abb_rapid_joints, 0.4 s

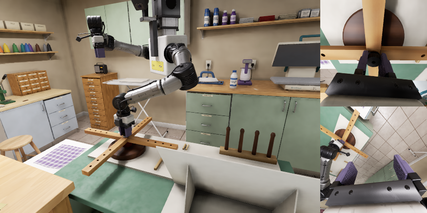R joints 103 -1 -77 72 -81 106 -104, 508 99 497, 0 0 -100, 0 -100 0, 94. L joints 62 63 -86 97 74 -72 66, 480 398 111, 0 0 -100, -50 87 0, 29. Torso joints 669. Base. Camera 657 1183 520, -41 -85 -33, -89 45 -4
T_ROB_R: MoveAbsJ [103.0,-1.2,-77.1,72.1,-81.1,105.7,-104.0], vmax, fine, tool0;
T_ROB_R: g_MoveTo 94.0;
T_ROB_L: MoveAbsJ [62.1,63.0,-85.7,97.2,74.3,-71.6,66.2], vmax, fine, tool0;
T_ROB_L: g_MoveTo 29.4;
Set_torso [668.6];
Set_base [0.0,0.0,0.0];

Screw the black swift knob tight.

T_ROB_R: MoveAbsJ [102.9,-1.2,-77.2,72.2,-81.1,105.7,-104.0], vmax, fine, tool0;
T_ROB_L: MoveAbsJ [64.0,63.1,-88.4,97.2,74.9,-70.3,15.1], vmax, fine, tool0;
T_ROB_L: g_MoveTo 15.6;
Set_torso [669.6];
Set_base [-0.1,0.0,0.0];
